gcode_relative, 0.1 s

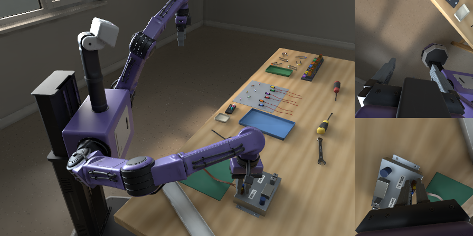R 599 -244 52, -1 0 -100, -99 -13 1, 16. L 333 483 309, 0 0 -100, 0 -100 0, 94. Base. Camera 461 -931 796, -9 82 -56, 99 10 -2

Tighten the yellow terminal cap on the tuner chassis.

T1 G91 G1 X0.0 Y0.0 Z0.0 A0.0 B0.0 C3.2 S16.2
